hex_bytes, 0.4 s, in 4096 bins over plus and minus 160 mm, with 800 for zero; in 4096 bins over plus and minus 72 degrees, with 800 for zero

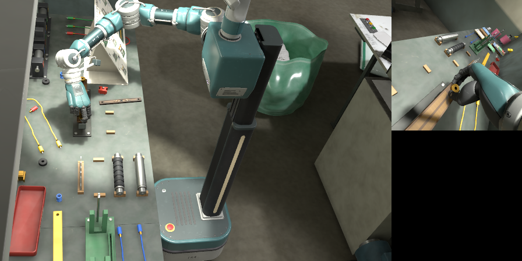R -197 1296 1250, 1 100 0, 49 0 -87, 20, tips 20 29 124, 23 62 125, 7 66 126, -10 43 56, -22 42 51. Base. Camera 1389, 13 72 69, 98 -18 0

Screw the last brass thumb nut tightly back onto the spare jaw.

800800800800800800A2B7D47A38018138A28097FE83C8018027DF8537FA7F1835800800800
